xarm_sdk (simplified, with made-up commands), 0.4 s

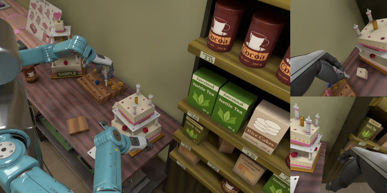R 490 -211 192, 3 26 -96, 98 -17 -1, 78, tips 15 0 124, 21 93 125, 4 93 125. L 532 205 240, 0 0 -100, -100 -4 0, 4, tips 15 -37 124, 23 -54 125, 6 -57 126. Base. Camera 247 -720 1007, 35 64 -68, 89 -46 3
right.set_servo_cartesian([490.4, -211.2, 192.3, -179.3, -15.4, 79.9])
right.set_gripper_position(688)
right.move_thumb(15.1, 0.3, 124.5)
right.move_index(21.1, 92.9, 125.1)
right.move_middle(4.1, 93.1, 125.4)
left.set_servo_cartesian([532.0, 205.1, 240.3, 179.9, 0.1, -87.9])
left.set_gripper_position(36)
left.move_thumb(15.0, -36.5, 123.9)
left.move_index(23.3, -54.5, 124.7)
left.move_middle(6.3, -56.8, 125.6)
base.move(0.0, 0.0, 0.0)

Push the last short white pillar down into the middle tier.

right.set_servo_cartesian([490.4, -211.1, 192.5, -179.3, -15.5, 79.9])
right.set_gripper_position(689)
right.move_thumb(15.4, 0.3, 124.4)
right.move_index(21.3, 93.0, 125.1)
right.move_middle(4.2, 92.5, 125.3)
left.set_servo_cartesian([539.1, 112.7, 277.0, 180.0, -0.2, -105.4])
left.set_gripper_position(0)
left.move_thumb(16.0, -50.1, 119.1)
left.move_index(21.8, -48.2, 122.2)
left.move_middle(5.8, -49.0, 122.1)
base.move(0.0, -0.1, 0.0)
